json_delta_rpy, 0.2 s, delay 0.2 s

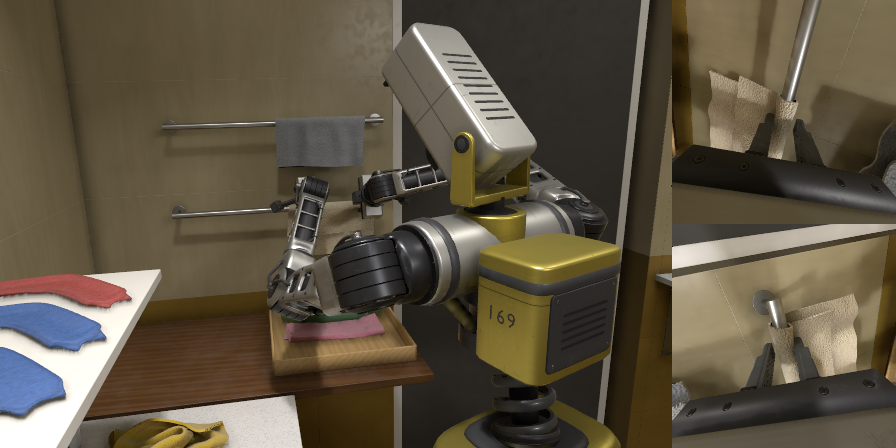R 648 -150 323, 90 -28 -34, -32 11 -94, 27. L 700 11 325, 90 -26 -34, 33 -11 94, 28. Base. Camera -470 559 571, 85 -47 -23, -49 -87 -3

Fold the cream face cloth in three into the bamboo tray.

{"right": {"position": {"x": -2.7, "y": 0.9, "z": 1.3}, "grip": 0.24}, "left": {"position": {"x": -1.3, "y": 0.2, "z": 0.9}, "grip": 0.25}}
